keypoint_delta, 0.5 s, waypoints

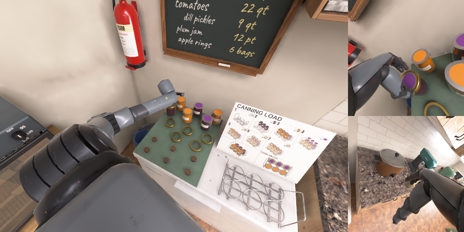R 626 297 -112, 2 100 0, 97 -2 25, 96, tips 17 -13 122, 29 106 123, 6 107 125, -18 107 121. L -21 614 669, -1 100 0, -7 0 -100, 60, tips 15 -10 123, 27 -84 125, 6 -90 127, -13 -41 67. Base. Camera 740, 0 75 66, 100 0 0

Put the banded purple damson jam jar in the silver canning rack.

R500500499 L500500500508499478492500518t502512500i501489500m500495498r500500500
